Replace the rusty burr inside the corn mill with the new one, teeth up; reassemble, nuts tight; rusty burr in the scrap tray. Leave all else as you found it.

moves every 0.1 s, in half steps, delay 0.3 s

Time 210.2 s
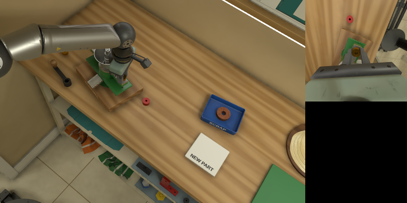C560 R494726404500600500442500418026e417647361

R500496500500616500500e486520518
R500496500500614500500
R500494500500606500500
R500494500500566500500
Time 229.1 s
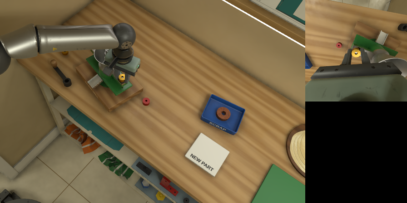C560 R494727403500600500410500543027e413653366

R501502502500500500509
hold
hold
R499498498500474500500
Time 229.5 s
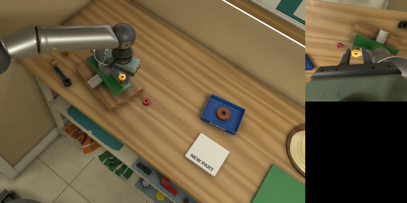C560 R494727404500600500410500544036e413654366

R500500500500428500500
R502500499500398500500
R502500499500390500500e509486489
R500498500500390500500
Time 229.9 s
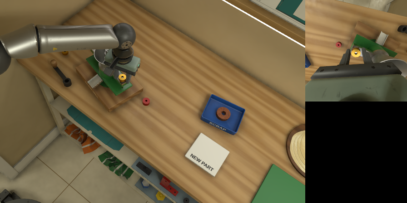C560 R494727404500600500402500520036e414652365

R498500501500390500500
R500500500500388500500
R500500500500388500500
R500500500500390500500
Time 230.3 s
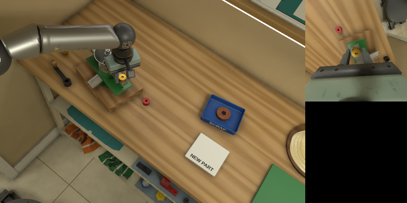C560 R494727404500600500426500432036e416649362

R500500500500390500500e511490487
R500500500500388500500
R500500500500388500500
R501498498500390500500
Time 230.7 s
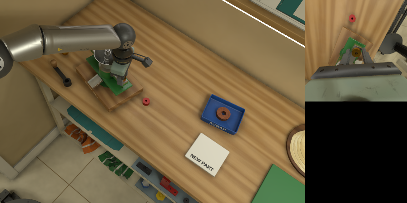C560 R494727404500600500502500400036e419645359

R500500500500390500500
R499500502500390500500
R500500500500390500500e513494486
R500500500500390500500
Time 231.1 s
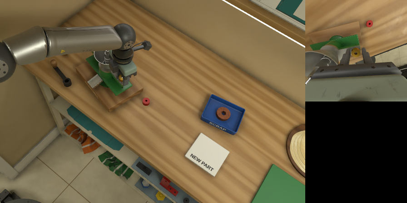C560 R494727404500600501569500428036e423643354

R500500500500388500500
R500498500500388500500
R500500500500390500500
R500502500500390500500
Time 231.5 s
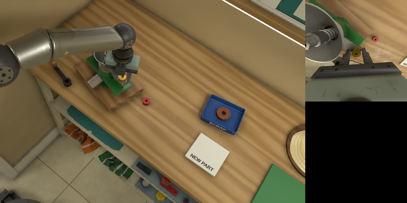C560 R494727404500600500600500504036e426641351

R500500500500390500500
R500500500500390500500
R500500500500390500500e513498486
R499500498500390500500
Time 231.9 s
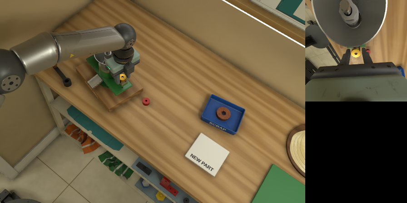C560 R494727404500600500563500577036e430640346

R500500500500388500500
R502500499500414500464
R500500500500460500500
hold
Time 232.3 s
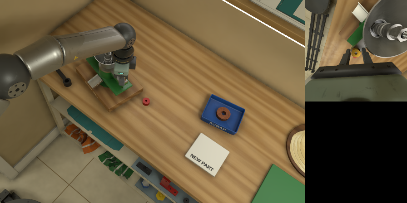C560 R494727404500600500484500599036e434640343

hold
hold
hold
R498500499500546500500
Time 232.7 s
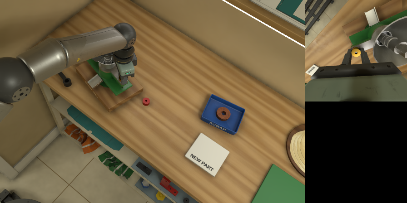C560 R495727404500600500466500594027e435640342

R498500499500592500500
R498500501500608500500
R498500501500610500500e479500521
R498500501500610500500
R498500501500608500500
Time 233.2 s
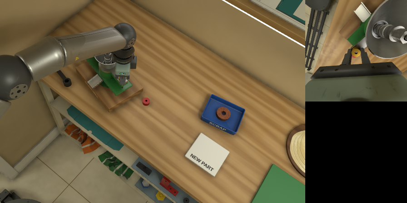C560 R495727404500600500519500598027e433640344

R499500502500608500500
R499500502500608500500
R499500502500606500500e479506521
R499500502500606500500
